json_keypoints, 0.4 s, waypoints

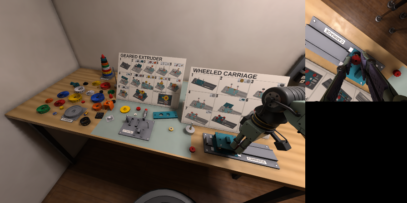R 560 -262 75, 0 0 -100, -58 82 0, 23. Base. Camera 238 20 522, 73 18 -65, 24 -97 0
{"arm": {"points": [559.8, -261.9, 194.5, 572.7, -279.8, 74.6, 547.8, -244.4, 74.5]}, "base": [0.0, 0.0, 0.000]}

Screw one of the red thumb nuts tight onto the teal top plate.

{"arm": {"points": [560.3, -261.2, 194.6, 587.7, -270.9, 74.8, 534.1, -251.4, 74.5]}, "base": [0.0, 0.1, 0.000]}
